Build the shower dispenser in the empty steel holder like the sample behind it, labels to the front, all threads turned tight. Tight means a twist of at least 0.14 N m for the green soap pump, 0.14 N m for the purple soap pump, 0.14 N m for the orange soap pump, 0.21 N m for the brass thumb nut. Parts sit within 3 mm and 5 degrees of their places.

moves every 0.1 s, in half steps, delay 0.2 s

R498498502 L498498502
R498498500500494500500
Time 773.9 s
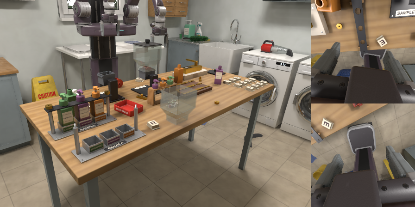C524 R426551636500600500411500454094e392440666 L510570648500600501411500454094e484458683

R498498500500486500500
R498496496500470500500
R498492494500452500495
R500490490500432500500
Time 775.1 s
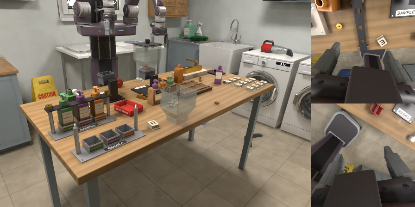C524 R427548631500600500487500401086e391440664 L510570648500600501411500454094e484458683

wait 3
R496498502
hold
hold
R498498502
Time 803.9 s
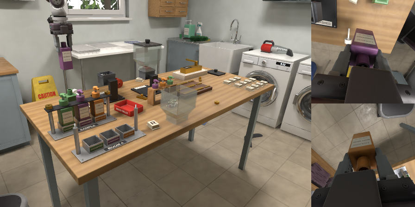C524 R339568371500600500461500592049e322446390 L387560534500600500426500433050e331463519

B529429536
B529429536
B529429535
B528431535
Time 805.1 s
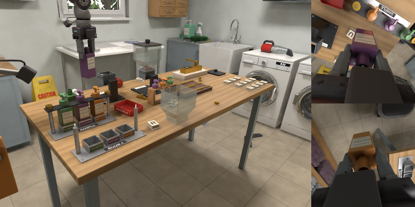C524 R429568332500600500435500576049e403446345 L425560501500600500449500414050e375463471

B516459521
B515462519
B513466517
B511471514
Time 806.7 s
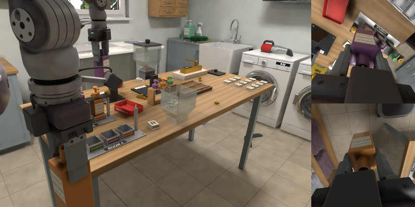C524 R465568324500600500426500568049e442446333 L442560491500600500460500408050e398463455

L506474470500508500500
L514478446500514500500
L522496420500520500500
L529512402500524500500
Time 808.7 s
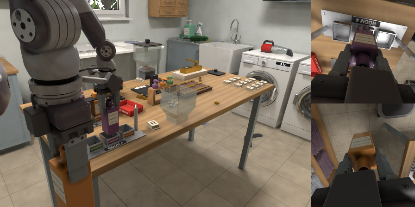C524 R466568324500600500426500568049e442446333 L459598442500600500426500433050e419483432

hold
hold
L496498502
L496498504
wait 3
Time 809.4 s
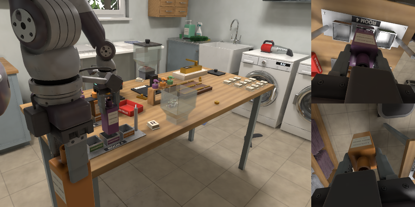C524 R466568324500600500426500568049e442446333 L458597443500600500426500433050e419483433

L496500500
L494504500
L492508500
L490508502
L492508502
L494508502
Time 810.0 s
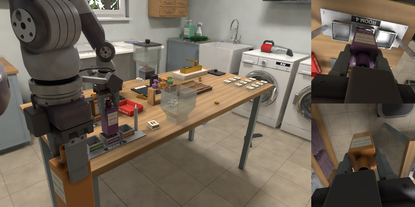C524 R466568324500600500426500568049e442446333 L458599443500600500426500433050e419484433

L496510500
L496510500
L496510500
L496508500
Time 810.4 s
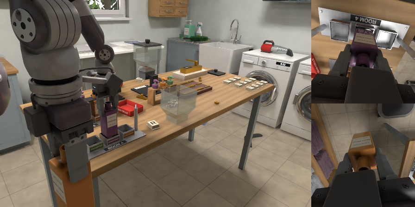C524 R466568324500600500426500568049e442446333 L457601443500600500426500433050e419485433

L498510500
L498510500
L498510500
L496510500
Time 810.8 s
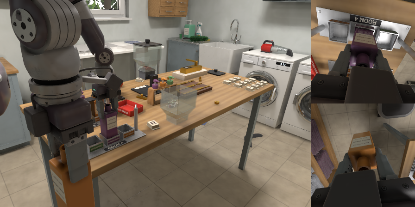C524 R466568324500600500426500568049e442446333 L457603443500600500426500433050e420487433

L496510500
L498510500
L498508500
L498508500
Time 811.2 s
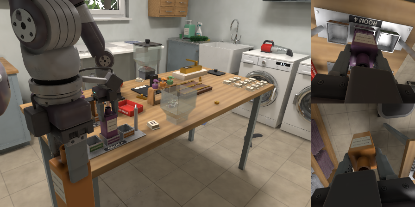C524 R466568324500600500426500568049e442446333 L457606443500600500426500433050e420489433

L496510500
L496510500
L498510500
L498510500
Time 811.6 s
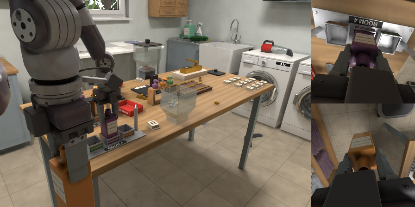C524 R466568324500600500426500568049e442446333 L457608443500600500426500433050e421491434

L498508500
L496498500
hold
hold
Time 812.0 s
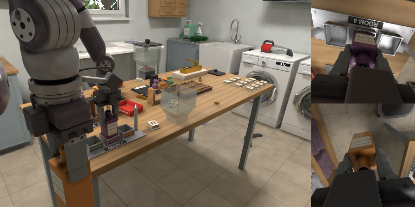C524 R465568324500600500426500568049e442446333 L457610443500600500426500433050e421493434

hold
hold
hold
L498498500500500500513
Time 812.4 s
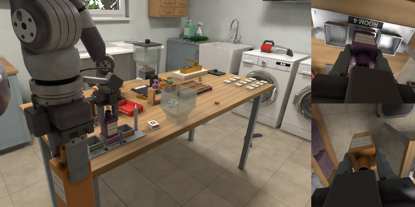C524 R466568324500600500426500568049e442446333 L457610443500600500426500433050e421493434

hold
hold
hold
hold
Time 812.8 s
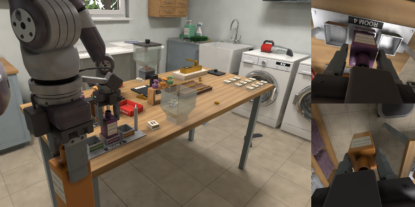C524 R466568324500600500426500568049e442446333 L457610443500600500426500433063e421493434

hold
L496488500
L496472500
L496448500
L496426502
L490404508
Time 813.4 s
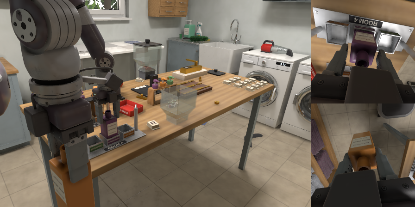C524 R466568324500600500426500568049e442446333 L457607443500600500426500433063e421490433

L478394520500498500505
L450412548
L424442576500498502503
L411468593
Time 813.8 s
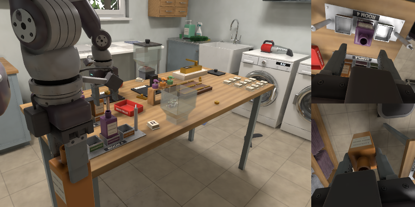C524 R466568324500600500426500568049e442446333 L454587446501600500426501432068e415475433

L409480599500498502504
L407488597
L405492597500498502504
L405496597502496502500
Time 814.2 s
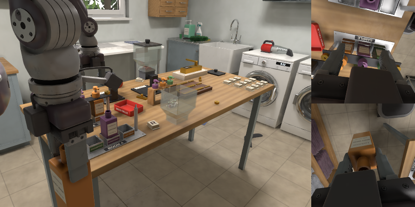C524 R466568324500600500426500568049e442446333 L437581464501600499427500432075e403466444

L407498597502496502504
L407502597
L405510597502498502503
L411526591
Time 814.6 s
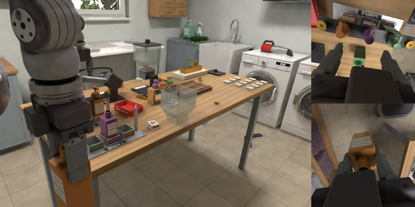C524 R466568324500600500426500568049e442446333 L420580481500600499428500430083e393463456

L420544580502498500500
L448562552
L476570522
L492558506
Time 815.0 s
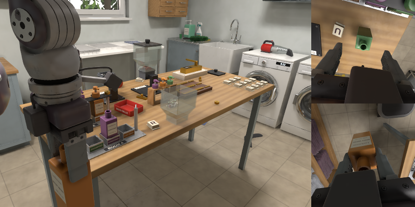C524 R465568324500600500426500568049e442446333 L401587501501600499429500429086e383468469

L498538500
L498516498
hold
hold
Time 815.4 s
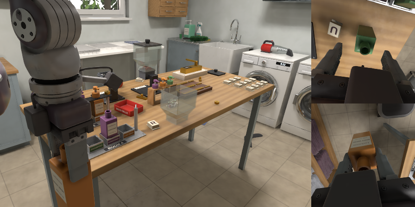C524 R466568324500600500426500568049e442446333 L400597502500600499429500429086e383477474

hold
L498500500500500500490
L496504500
L494508500500498500500
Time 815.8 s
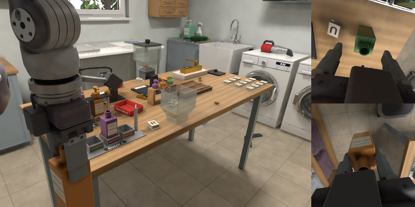C524 R465568324500600500426500568049e442446333 L400597502500600500429500429086e383478474

L494510498
L494510498500498500487
L494508498
L496508498
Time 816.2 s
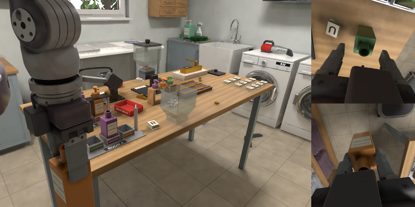C524 R466568324500600500426500568049e442446333 L399599502500600500430500429064e383479475

L498510498
L498510498
L498510500
L498510500
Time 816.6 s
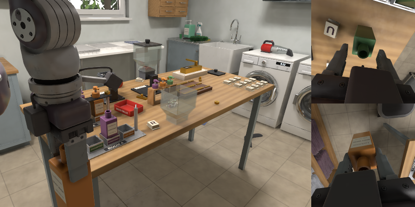C524 R466568324500600500426500568049e442446333 L398602502500600499430500428063e384481476

L498510500
L498510498
L498510498
L498510498
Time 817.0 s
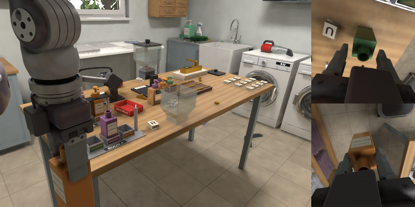C524 R466568324500600500426500568049e442446333 L398604502500600500430500428063e384483476

L498512498
L500512500
L500510500
L498510500
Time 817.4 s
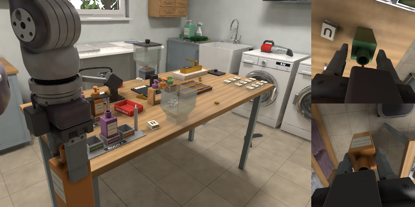C524 R466568324500600500426500568049e442446333 L398607502500600499430500428063e384485477

L498510498
L498510498
L498508498
L498510500
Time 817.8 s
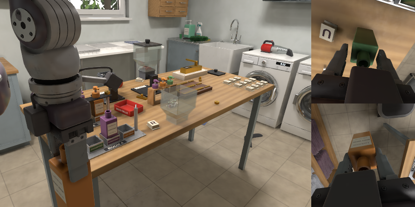C524 R466568324500600500426500568049e442446333 L399609502500600499430500428063e385487478

L498508500
hold
hold
L498498498500500500481
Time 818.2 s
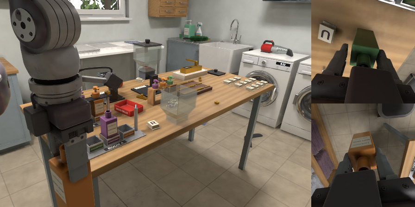C524 R466568324500600500426500568049e442446333 L399611502500600500430500428063e385489478

hold
hold
hold
hold
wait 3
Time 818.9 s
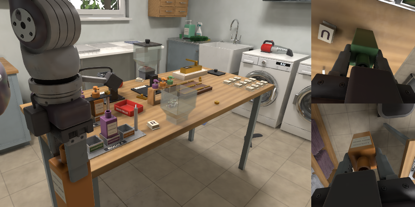C524 R466568324500600500426500568049e442446333 L399611502500600500430500428050e385489478

hold
L498498496
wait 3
L498488500
L498474500
L498450498
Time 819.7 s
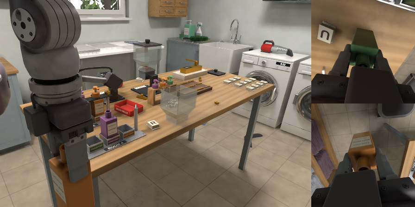C524 R466568324500600500426500568049e442446333 L399611502500600499430500428050e385489478

L498428498
L500402498
L498384498
L498372500
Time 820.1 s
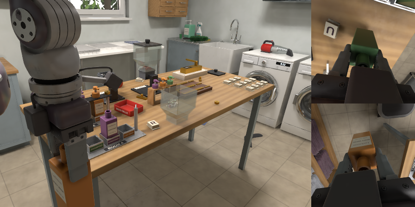C524 R466568324500600500426500568049e442446333 L399602502500600500430500428050e384481476

L500370498500498500500
L506376486500486500500
L514388472498468500500
L530418450498440500500
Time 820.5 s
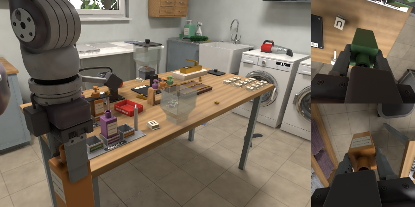C524 R465568324500600500426500568049e442446333 L399574502501600501431501427050e378463467

L542452430498416500500
L548474420498404500500
L548484420496402498500
L548490420498402498500
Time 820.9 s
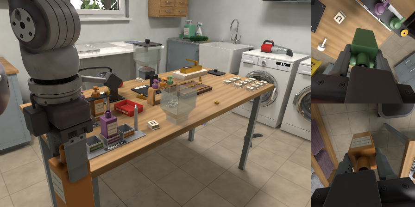C524 R465568324500600500426500568049e442446333 L404560493500600501464501407050e377451454

L548494420498402498500
L548496418498400498500
L546498418496402498500
L548500420496402498500
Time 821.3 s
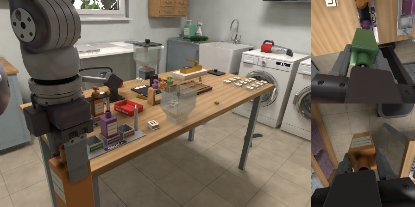C524 R466568324500600500426500568049e442446333 L415558476500600501533501406050e381448445

L548500420498400498500
L548500420498402498500
L548502418498402498500
L548504420498402498500
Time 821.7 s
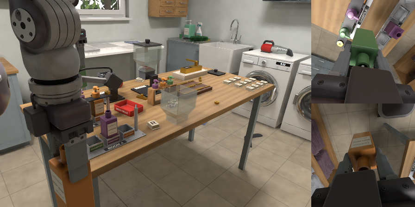C524 R466568324500600500426500568049e442446333 L426558458500600501591501458050e385447437

L548508420498400498500
L548518420498400498500
L546532424498406498500
L536564440498426498500
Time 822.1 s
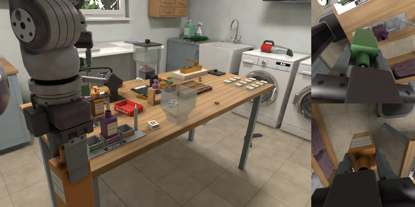C524 R466568324500600500426500568049e442446333 L436559442500600501596500526050e391449429

L522594462498452498500
L510614482498478498500
L502618494498492498500
L498604500
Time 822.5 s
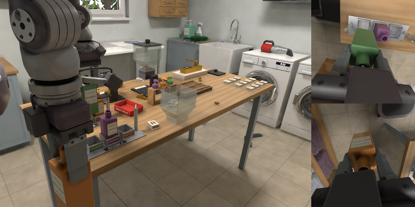C524 R466568324500600500426500568049e442446333 L443574431499600500574500567050e402458424

L498588500
L498558500
L496536500
L496516500
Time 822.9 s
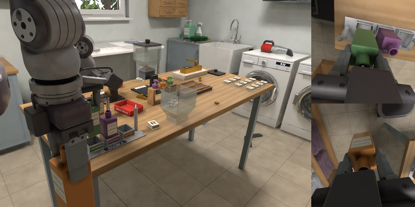C524 R466568324500600500426500568049e442446333 L443595430499600499573501568050e412473425

hold
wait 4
L498498502
hold
hold
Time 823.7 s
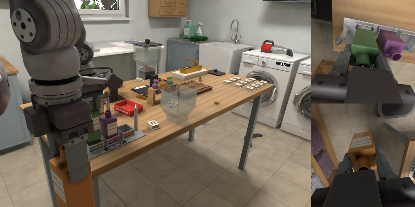C524 R466568324500600500426500568049e442446333 L443598430500600500573500568050e414477426

hold
L496502500
L496506500
L496508502
L496510502
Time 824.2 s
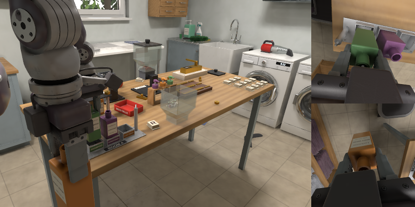C524 R466568324500600500426500568049e442446333 L443599431500600500573500568050e414477426

L496510502
L496510500
L496510500
L496510500
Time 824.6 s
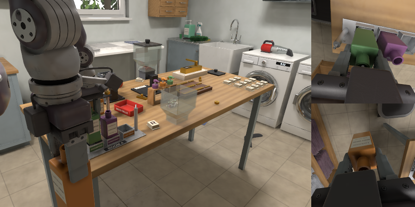C524 R466568324500600500426500568049e442446333 L443601431500600500573500568050e415479426

L498508500
L498508500
L498510500
L498510500
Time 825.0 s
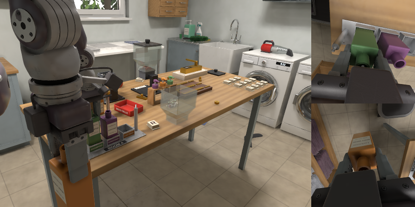C524 R466568324500600500426500568049e442446333 L443603431500600500573500568050e416481426

L498510500
L498510500
L496510500
L496510500
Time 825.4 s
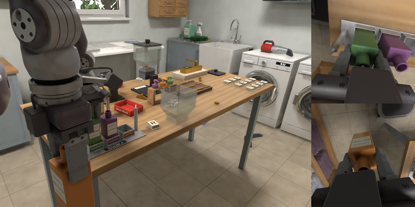C524 R466568324500600500426500568049e442446333 L443606431500600500573500568050e417483426

L496510500
L498510500
L498510500
L498510502
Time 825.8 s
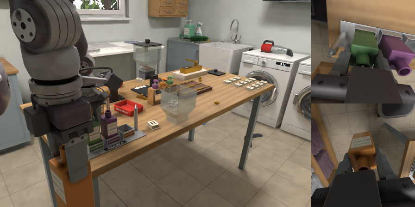C524 R466568324500600500426500568049e442446333 L443608431500600500573500568050e418485426

L496510502
L496498500
hold
hold
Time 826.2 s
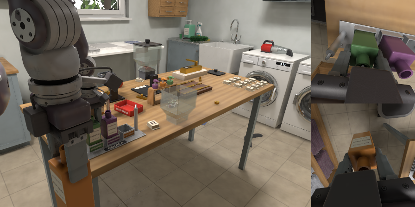C524 R466568324500600500426500568049e442445333 L443610431500600500574500568050e418487427

hold
hold
hold
L498498500500500500513
hold
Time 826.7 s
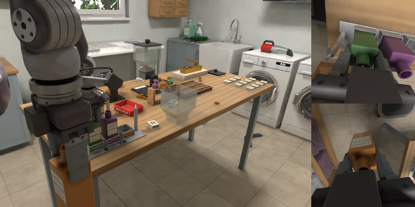C524 R466568324500600500426500568049e442446333 L443610431500600500573500568050e418487427

hold
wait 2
L496498500
hold
hold
